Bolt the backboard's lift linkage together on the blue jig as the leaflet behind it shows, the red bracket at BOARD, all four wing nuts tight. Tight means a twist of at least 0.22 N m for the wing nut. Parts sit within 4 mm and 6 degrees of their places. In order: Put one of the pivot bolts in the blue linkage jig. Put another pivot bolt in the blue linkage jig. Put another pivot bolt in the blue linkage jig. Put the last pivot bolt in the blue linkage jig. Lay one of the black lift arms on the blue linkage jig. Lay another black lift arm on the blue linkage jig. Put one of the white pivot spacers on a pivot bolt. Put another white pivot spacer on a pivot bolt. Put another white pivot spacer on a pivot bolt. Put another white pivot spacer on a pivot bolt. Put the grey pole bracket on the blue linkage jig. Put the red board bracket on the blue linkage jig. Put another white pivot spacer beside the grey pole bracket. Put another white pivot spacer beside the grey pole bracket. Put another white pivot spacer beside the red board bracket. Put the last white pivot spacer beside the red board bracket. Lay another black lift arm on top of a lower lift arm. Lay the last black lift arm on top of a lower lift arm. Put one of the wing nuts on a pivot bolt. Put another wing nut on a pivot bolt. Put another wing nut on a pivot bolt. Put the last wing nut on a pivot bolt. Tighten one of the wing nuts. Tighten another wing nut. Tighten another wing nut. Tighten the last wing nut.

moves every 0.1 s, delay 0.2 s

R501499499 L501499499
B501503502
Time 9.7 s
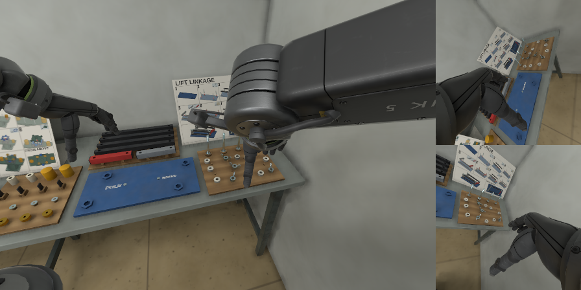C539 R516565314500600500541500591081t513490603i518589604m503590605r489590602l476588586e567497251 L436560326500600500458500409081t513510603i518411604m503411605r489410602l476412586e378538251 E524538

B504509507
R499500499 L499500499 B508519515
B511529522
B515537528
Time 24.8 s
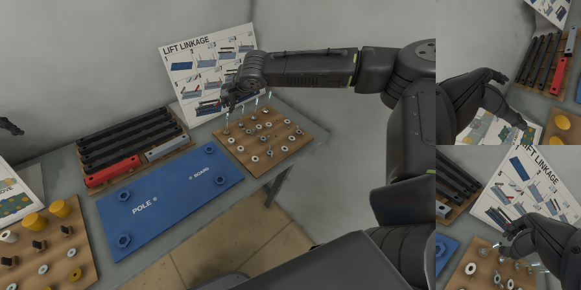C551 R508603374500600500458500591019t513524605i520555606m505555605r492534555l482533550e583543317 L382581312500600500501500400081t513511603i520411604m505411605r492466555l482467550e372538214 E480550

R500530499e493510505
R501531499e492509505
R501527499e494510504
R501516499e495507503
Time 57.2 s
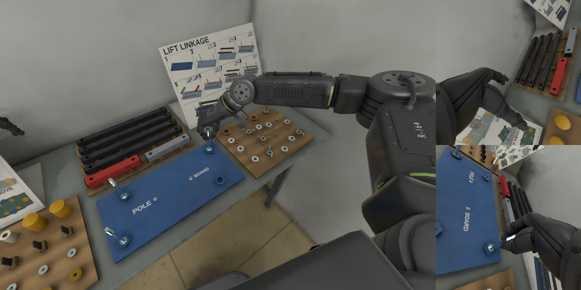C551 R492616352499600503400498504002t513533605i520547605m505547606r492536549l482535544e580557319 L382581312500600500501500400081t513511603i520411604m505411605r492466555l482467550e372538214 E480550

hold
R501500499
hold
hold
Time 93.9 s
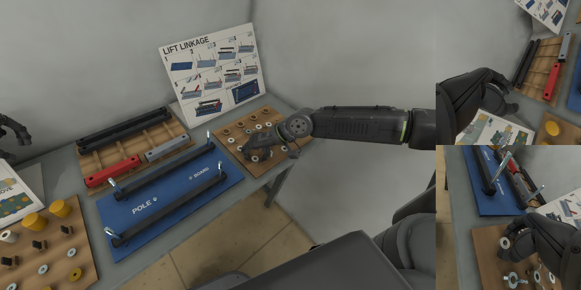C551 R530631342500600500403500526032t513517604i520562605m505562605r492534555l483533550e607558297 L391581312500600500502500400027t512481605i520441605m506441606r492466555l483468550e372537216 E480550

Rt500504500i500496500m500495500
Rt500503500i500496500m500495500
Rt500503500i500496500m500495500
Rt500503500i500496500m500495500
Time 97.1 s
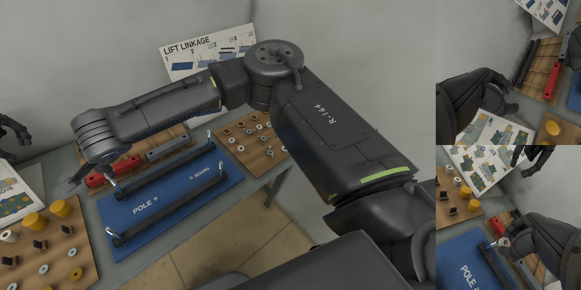C551 R431601309501600500417501556017t513524604i520552605m505553605r491536547l482535543e522546323 L391581312500600500502500400027t512481605i520441605m506441606r492466555l483468550e373537216 E480550

R501501500
hold
hold
hold
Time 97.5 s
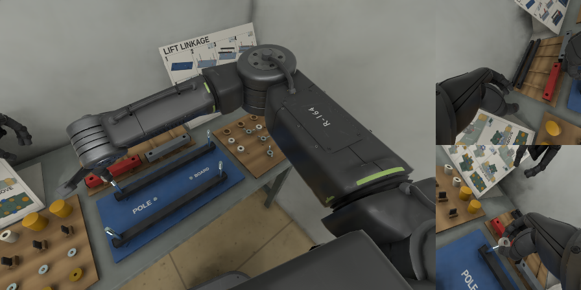C551 R430603309500600500418500557017t513524604i520552605m505553605r491536547l482535543e520547322 L391581312500600500502500400027t512481605i520441605m506441606r492466555l483468550e373537216 E480550

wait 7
R502499500
hold
hold
R502499499
hold
hold
hold
R501502499
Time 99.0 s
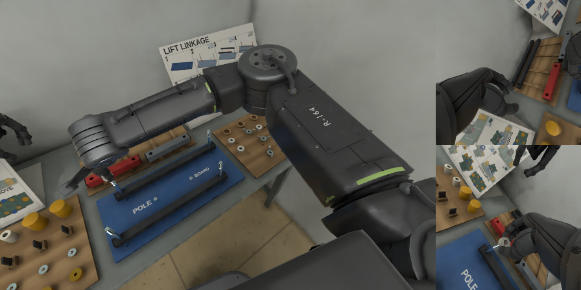C551 R430603309500600500418500557017t513524604i520552605m505553605r491536547l482535543e520547322 L391581312500600500502500400027t512481605i520441605m506441606r492466555l483468550e373537216 E480550

R502505499
R502507499500501501500
R502507500
R501506500
R501505499
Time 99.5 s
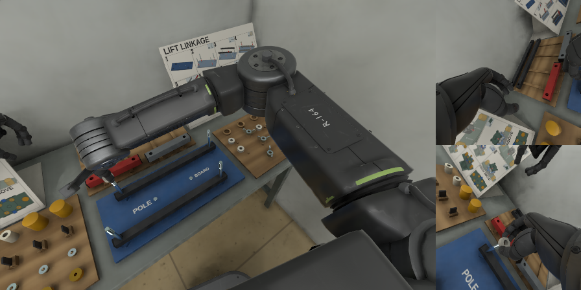C551 R430604309500600500418500557017t513524604i520552605m505553605r491536547l482535543e520548322 L391581312500600500502500400027t512481605i520441605m506441606r492466555l483468550e373537216 E480550

R501503499
hold
hold
hold
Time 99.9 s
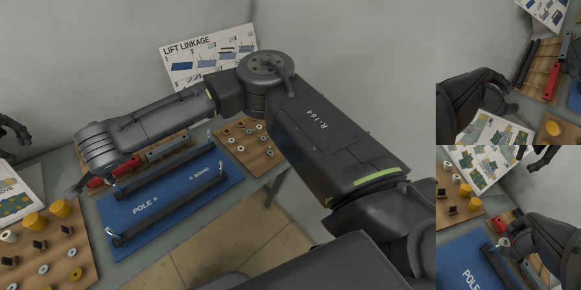C551 R430607309500600500418500558017t513524604i520552605m505553605r491536547l482535543e520550322 L391581312500600500502500400027t512481605i520441605m506441606r492466555l483468550e373537216 E480550

R501514499
R501528499
R501538499e495522498
R502539500e496521498
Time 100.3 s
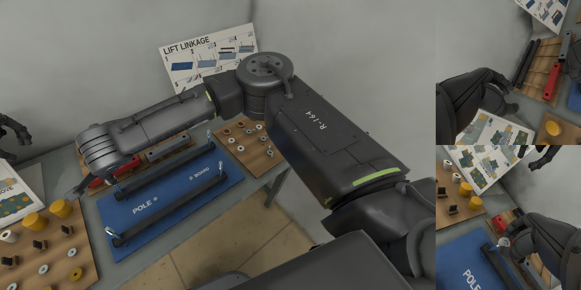C551 R430609309500600500418500558017t513524604i520552605m505553605r491536547l482535543e520550322 L391581312500600500502500400027t512481605i520441605m506441606r492466555l483468550e373537216 E480550

R501532500t499509498m500492497
R502524499
R501514499
R501506499
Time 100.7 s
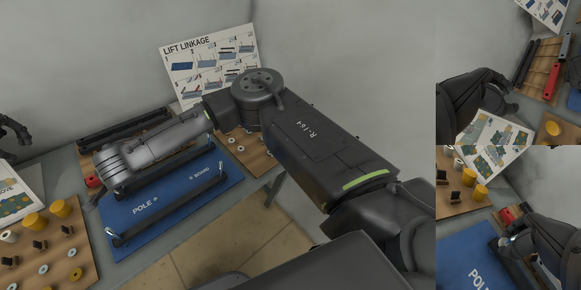C551 R430621309500600500418500558017t513523604i520552605m505553605r491536547l482535543e519557322 L391581312500600500502500400027t512481605i520441605m506441606r492466555l483468550e373537216 E480550

hold
hold
hold
Rt500506499i500499500m500496499
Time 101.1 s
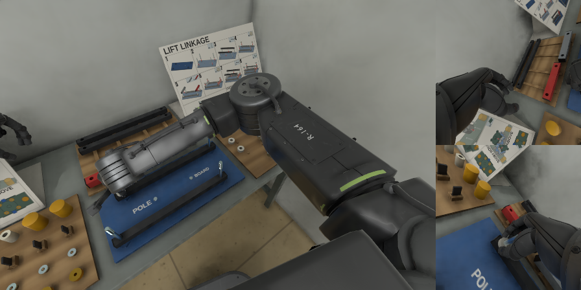C551 R430624309500600500418500558017t513523605i520552605m505552605r491536547l482535543e518560321 L391581312500600500502500400027t512481605i520441605m506441606r492466555l483468550e373537216 E480550

R501498500t501500500i500500501m500499500
R501497500t500499500i500501500m500501500
R501494500t500498500i500502500m500502500
R502478499t499498499i500503499m500502499
R503459499500499500500t500497500i500503500m500503500
R507441502500496500500t500495500i500507500m500507500r500500502l500499502e513462505
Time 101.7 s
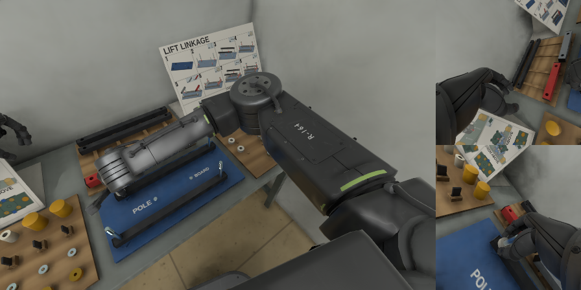C551 R430623309500600500418500558020t513521605i520553605m505554605r491536547l482535543e518559322 L391581312500600500502500400027t512481605i520441605m506441606r492466555l483468550e373537216 E480550

R515433506500493500500t500497500m500507500r500499503
R531437514500490500500i500505500m500505500r500498506l501498505
R548449522500488500500l500499502
R561465530500487499500r500500503
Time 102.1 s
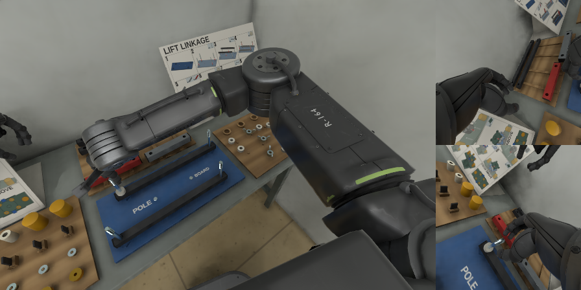C551 R433604310499600500416499553031t513517605i520560605m505561605r491535549l481534545e522549323 L391581312500600500502500400027t512481605i520441605m506441606r492466555l483468550e373537216 E480550

R569478534500487499500i500501500r500500502l500500501e579491505
R572489535500487499500e582498499
R573496535500486500500r500500502e581503492
R573503535499486500500l501500501
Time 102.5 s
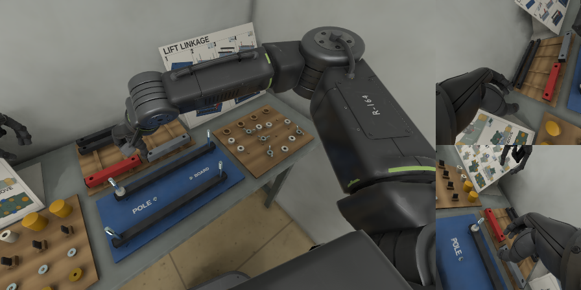C551 R452592320500600501409499541033t513517604i520562605m505562605r491534554l481533547e544542326 L391581312500600500502500400027t512481605i520441605m506441606r492466555l483468550e373537215 E480550

R573508535499486500500l501500501
R573514535500487499500l500500501
R572519535500487499500l500500501
R571524534500487499500l500500501
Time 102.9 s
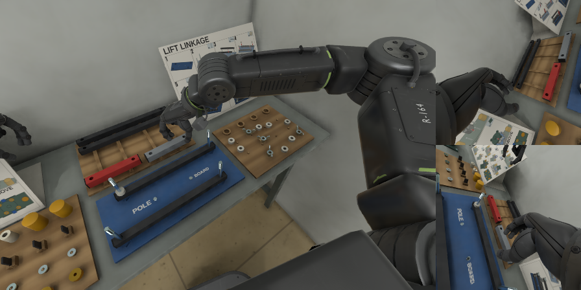C551 R476593332499600500403499525033t513517604i520562605m505562605r491534555l482533549e571544323 L391581312500600500502500400027t512481605i520441605m506441606r492466555l483468550e372537215 E480550

R569529534500486499500e541518475
R566535532500486500500e532516479
R562540530500487500500
R552546525500488500500
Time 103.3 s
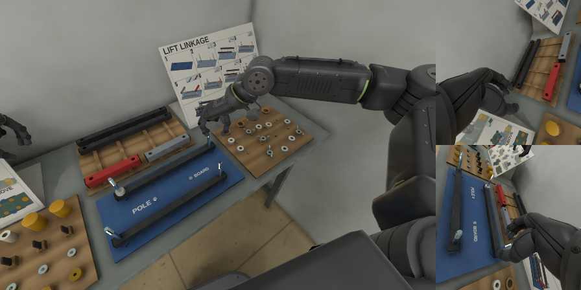C551 R497600342499600500401499512033t513517604i520562605m505562605r491534555l482533549e589551314 L391581312500600500502500400027t512481605i520441605m506441606r492466555l483468550e372537215 E480550

R541549519500489499500
R526545511501491499500
R514535506501494499500
R506521501
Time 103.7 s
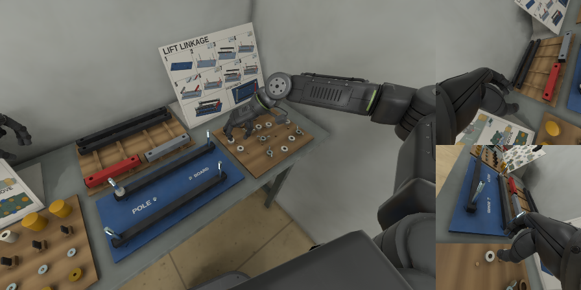C551 R516617352499600499400499496033t513517604i520562605m505562605r491534555l482533549e595558309 L391581312500600500502500400027t512481605i520441605m506441606r492466555l483468550e372537215 E480550

hold
R500502499
R500500499500499500500
hold
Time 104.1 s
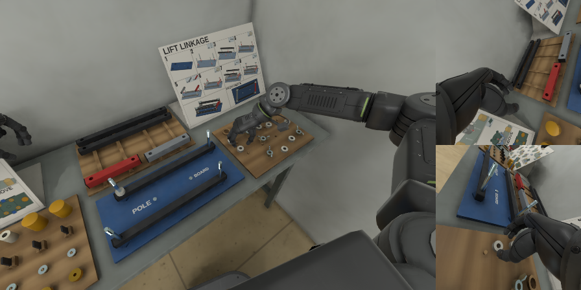C551 R519624353500600500400500492033t513517604i520562605m505562605r491534555l482533549e595561309 L391581312500600500502500400027t512481605i520441605m506441606r492466555l483468550e372537215 E480550

hold
hold
R500505500
R499511500
R499514500
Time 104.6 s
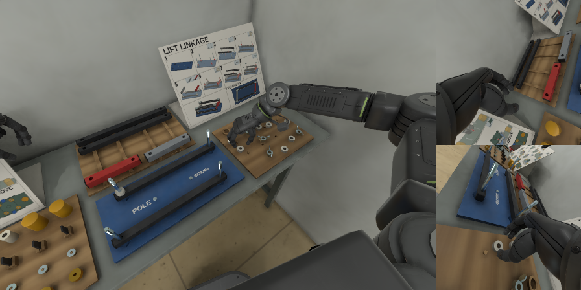C551 R519624353500600500400500491033t513517604i520562605m505562605r491534555l482533549e594561310 L391581312500600500502500400027t512481605i520441605m506441606r492466555l483468550e372537215 E480550

R499514500
R500512499
R500510499
R500506499
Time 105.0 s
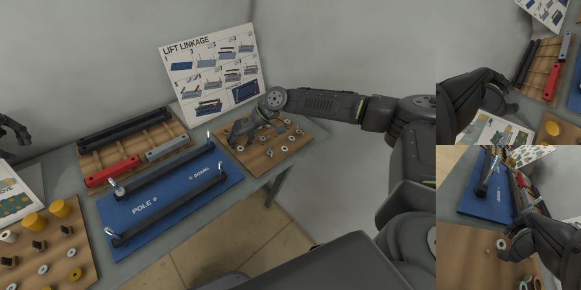C551 R518628353500600500400500491033t513517604i520562605m505562605r491534555l482533549e593563310 L391581312500600500502500400027t512481605i520441605m506441606r492466555l483468550e372537215 E480550

hold
hold
R501500499
hold
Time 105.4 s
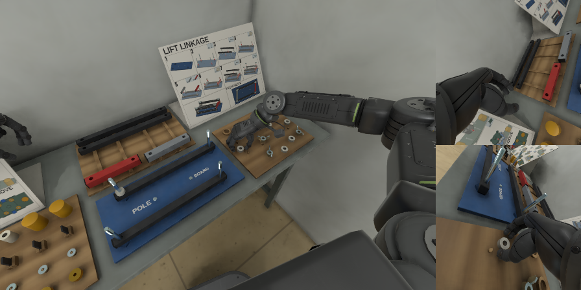C551 R518631353500600500400500491033t513517604i520562605m505562605r491534555l482533549e593564310 L391581312500600500502500400027t512481605i520441605m506441606r492466555l483468550e372537215 E480550

hold
Rt500505500i500496500m500495500
R500500499
Ri500495500m500495500
Rt500504500i500495500m500495500
Rt500504500i500496500m500495500
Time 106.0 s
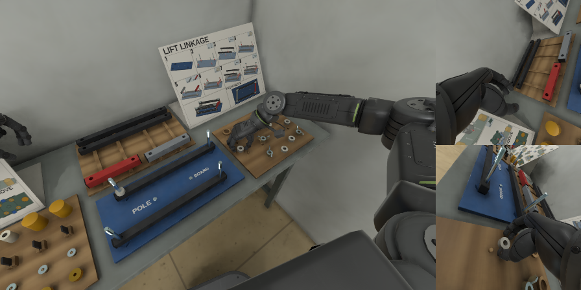C551 R518631353500600500400500491027t513519604i520559605m505558605r491534555l482533549e593564310 L391581312500600500502500400027t512481605i520441605m506441606r492466555l483468550e372537215 E480550

Rt500504500i500495500m500495500
Rt500505500i500495500m500495500
Rt499500500i500495500m500500499
Rm500501499
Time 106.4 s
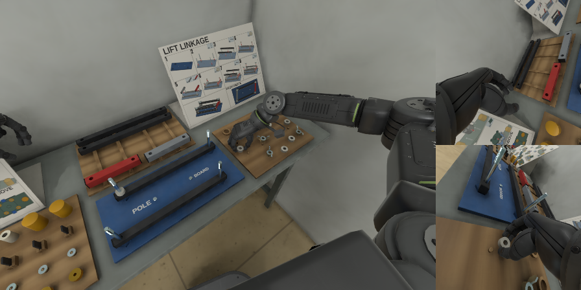C551 R518631353500600500400500491020t513521605i520554605m505553606r491534555l482533549e593564311 L391581312500600500502500400027t512481605i520441605m506441606r492466555l483468550e372537216 E480550

Rt500507498i499499499m500497498
R501501500t501512497i499497498m500494498r500500498l501500498
Rt501514496m500493498
Rt501513497i499496499m500494499r500500498
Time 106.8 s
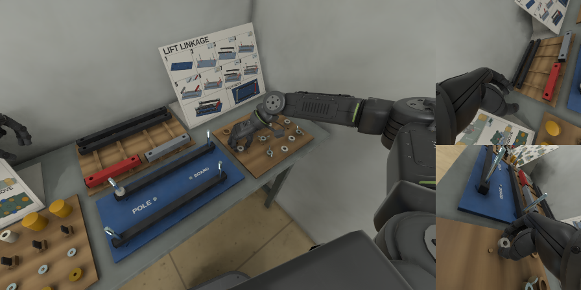C551 R518631353500600500400500491019t513521605i520551606m505553605r491534555l482533549e593564311 L391581312500600500502500400027t512481605i520441605m506441606r492466555l483468550e372537216 E480550

R498491497500502500500r500500498l500500498
R493473492500504500500i499495499r500500498e504486499
R483458483501507500500t500509498i499495499r500500498l500500498
R469451470501510500500t500508498r500500498l501501498
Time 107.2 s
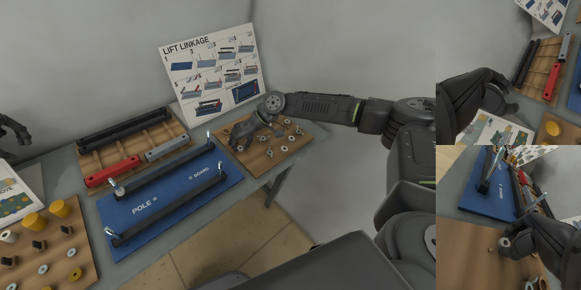C551 R518631353500600500400500491017t513523604i520552605m506553606r491534553l482533547e593564310 L391581312500600500502500400027t512481605i520441605m506441606r492466555l483468550e372537216 E480550

R458455459500512500500t500509498m499494497r500500498
R450460452500513501500t500511497m499494497r500500498l500501498
R446466448499513501500r500501498
R444470446499514501500r500501498e471485520
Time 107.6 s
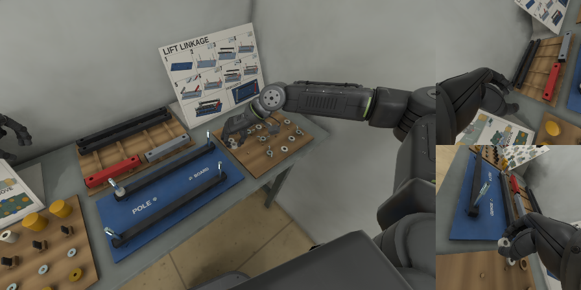C551 R509617345500600501400500502017t513523605i520552605m505552606r492534550l482534545e595558310 L391581312500600500502500400027t512481605i520441605m506441606r492466555l483468550e372537216 E480550

R443474445499514501500r500501498l500501499e463485524
R443477445499514501500
R442480444500514501500
R442481444500514501500
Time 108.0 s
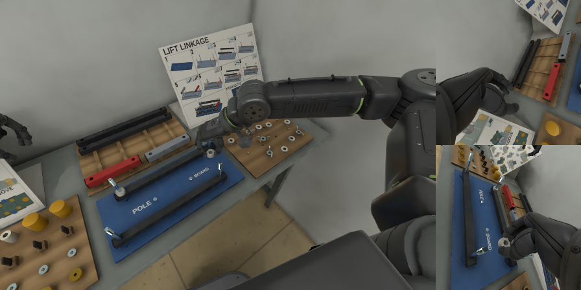C551 R491606328501600501402501517017t513523604i520552605m505552605r492535548l482535543e587552316 L391581312500600500502500400027t512481605i520441605m506441606r492466555l483468550e372537216 E480550

R441483444500514501500
R441486444499514501500
R441488443499514501500e404482506
R441492442499514502500e400463492
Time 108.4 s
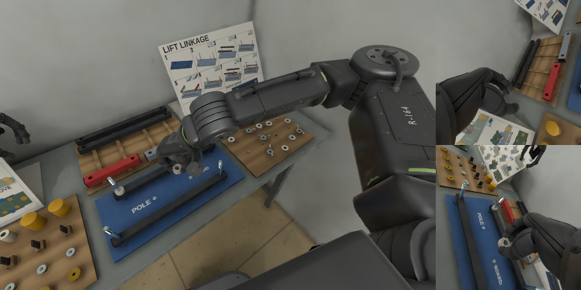C551 R471599309501600501406501533017t513523604i520552605m505552605r492535548l482535543e564548325 L391580312500600500502500400027t512481605i520441605m506441606r492466555l483468550e373536216 E480550

R443497444500513502500e402451478
R448505447500513501500e409461469
R459512458500511500500e428487472
R473518473500508501500e453513483
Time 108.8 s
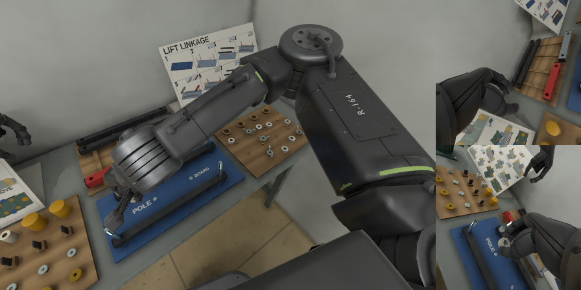C551 R450597290500600500412500548017t513523604i520552605m505552605r492535548l482535543e531539324 L391581312500600500502500400027t512481605i520441605m506441606r492466555l483468550e373537215 E480550

R487517486e476524494
R496511495500502501500
Rt499509498i500496499r500501499
R501501499t499507498i500497499r500501500
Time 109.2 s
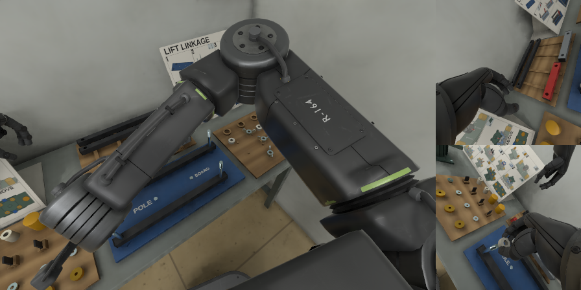C551 R439602280500600500418500557017t513523604i520552605m505552605r492535548l482535543e512538317 L391581312500600500502500400027t512481605i520441605m506441606r492466555l483468550e373537216 E480550

hold
Rt499508498
Rm500495498l500499501
hold
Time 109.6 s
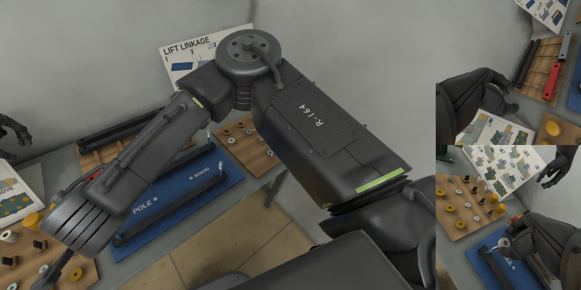C551 R439603279500600500418500557017t512522604i520551605m505552605r492536547l482535543e511541317 L391581312500600500502500400027t512481605i520441605m506441606r492466555l483468550e373537216 E480550

hold
hold
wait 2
R502502499e500507501
R502505499e500513502
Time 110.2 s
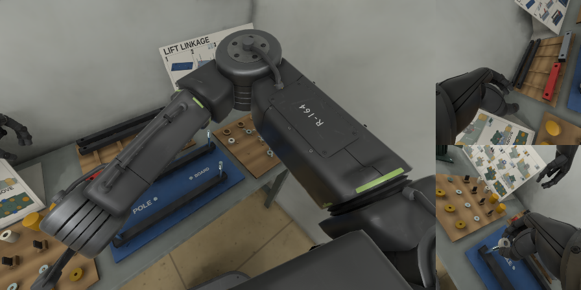C551 R439603279500600500418500557017t512522604i520551605m505552605r492536548l481534544e511541317 L391581312500600500502500400027t512481605i520441605m506441606r492466555l483468550e373537216 E480550

R502507499e501516503
R502507499e500516502
R502506499e501512502
R502505499t501508498
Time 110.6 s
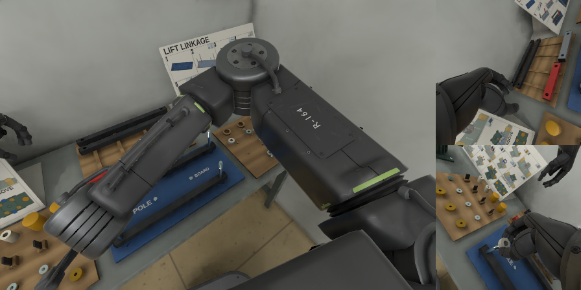C551 R439605279500600500418500557017t512522604i520551605m505552605r492536548l481534544e511543318 L391581312500600500502500400027t512481605i520441605m506441606r492466555l483468550e373536216 E480550

hold
R501501500
hold
hold
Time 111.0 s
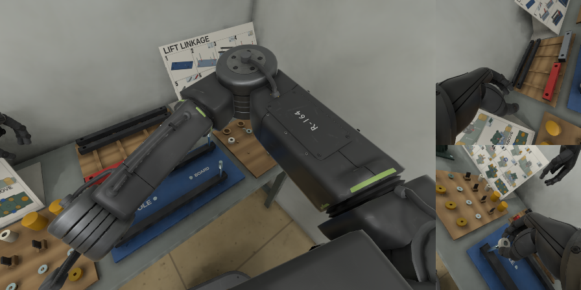C551 R439606279500600500418500557017t512522604i520551605m505552605r492536548l481534544e511546318 L391580312500600500502500400027t512481605i520441605m506441606r492466555l483468550e373536216 E480550

R501514499e500522502
R501528499e502543502
R501538499e503552501
R502539499
R502533499
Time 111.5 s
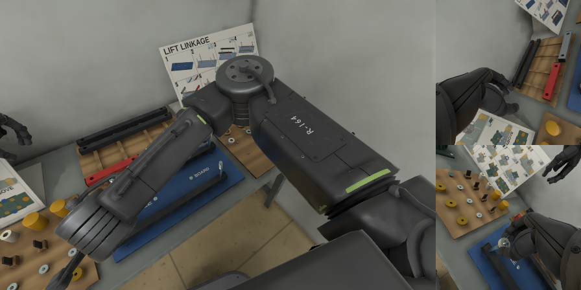C551 R439611279500600500418500557017t513522604i520551605m505552605r492536548l481534544e511553319 L391581312500600501502500400027t512481605i520441605m506441606r492466555l483468550e373537216 E480550

R501524499e502525497
R501514499
hold
hold
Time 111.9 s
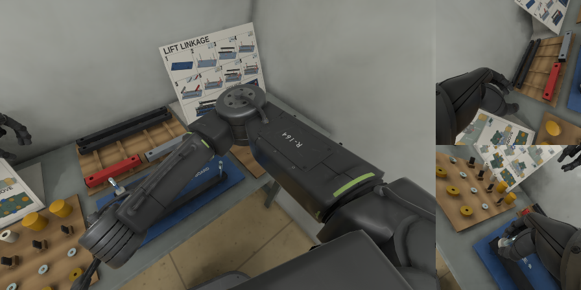C551 R439622279500600500418500557017t513522604i520551605m505552605r492536548l481534544e512565318 L391581312500600500502500400027t512481605i520441605m506441606r492466555l483468550e373537216 E480550

hold
hold
Rt500504500i500499500m500497499
R501498499t501500500i500499500m500499500
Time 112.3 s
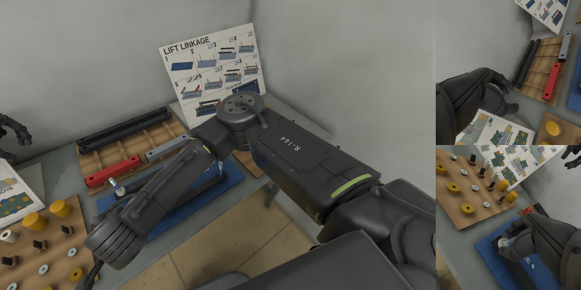C551 R439624279500600500418500557017t513522604i520551605m505552605r492536548l481534544e512567318 L391581312500600500502500400027t512481605i520441605m506441606r492466555l483468550e373537216 E480550

Rt500499500i500501500m500501500
R501494499t500499500i500502500m500502500
R501479500t500498500i500503500m500503500e498482502
R502460501t500497500i500503500m500503500e498461504
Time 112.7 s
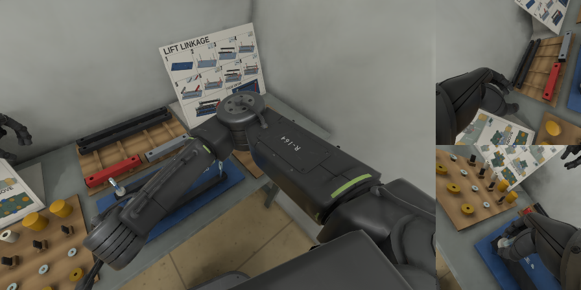C551 R439624279500600500418500557020t513520605i520552605m505553605r492536548l481534544e512567318 L391581312500600500502500400027t512481605i520441605m506441606r492466555l483468550e373537216 E480550

R507444507500502500500t500495500i500509500m500508500r500500501l500499502e503435505 Le500500501
R515438514500505500500t500497500r500500503l500499503e512416503
R527444528500509500500t500499500r500498505e529408502
R538455541500511500500r500499503e545414499
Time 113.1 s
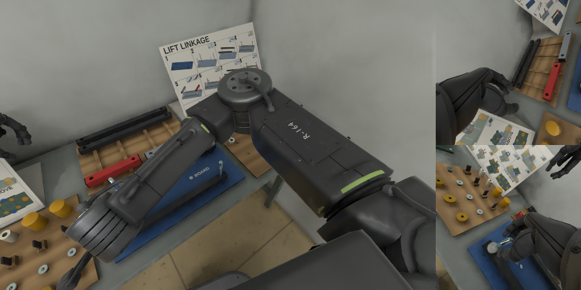C551 R440610280500600500419500558029t513517605i520558605m505559605r492536548l481534545e512556319 L391581312500600500502500400027t512481605i520441605m506441606r492466555l483468550e373537216 E480550

R546468552500512499500r500498503l501500501e558438502
R550477557499512499500r500499503l501500501e568465506
R552484559499513499500e572485508
R553490560500513500500l500500501e572496506
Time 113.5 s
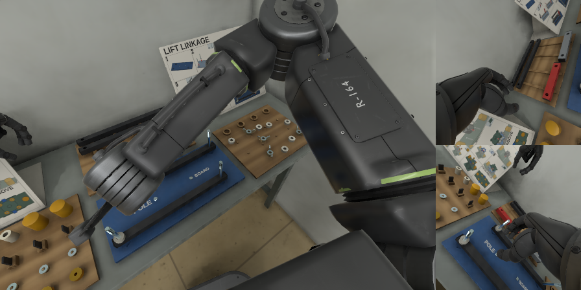C551 R452596294499600501426499567033t513517605i520562605m505562605r492534553l482533547e525528320 L391581312500600500502500400027t512481605i520441605m506441606r492466555l483468550e373537216 E480550

R553494560500513500500r500500501l500500501e570503502
R553498559500512499500l500500501e567507498
R553502559500512499500l500500501e563512495
R553506560501513499500l500500501e560519494
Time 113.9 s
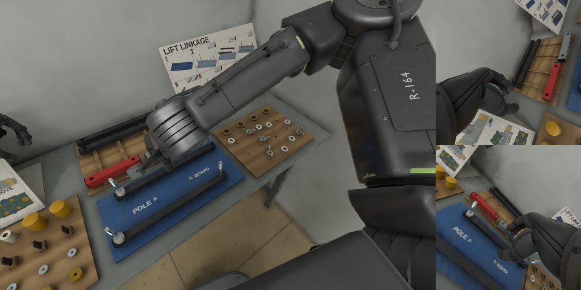C551 R469593314499600500437500578033t513517605i520562605m505562605r492533555l482533548e549525322 L391581312500600500502500400027t512481605i520441605m506441606r492466555l483468550e373537216 E480550

R553510560501513500500e554523492
R553515559501513500500e548522490
R552520557500512499500l500500501
R550525555500512499500
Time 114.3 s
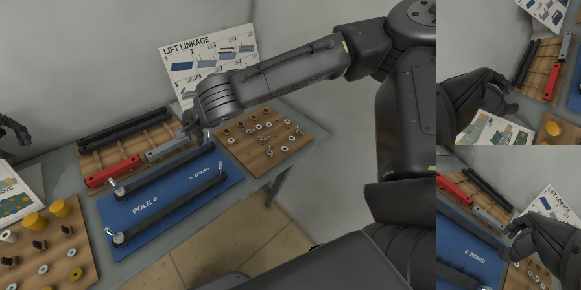C551 R486595334499600500449500586033t513517605i520562605m505562605r492533555l482533549e570530320 L391581312500600500502500400027t512481605i520441605m506441606r492466555l483468550e372537215 E480550

R547533552500512499500
R543541549501513500500
R535549540501512500500e506524501
R527552529501511500500e499522504
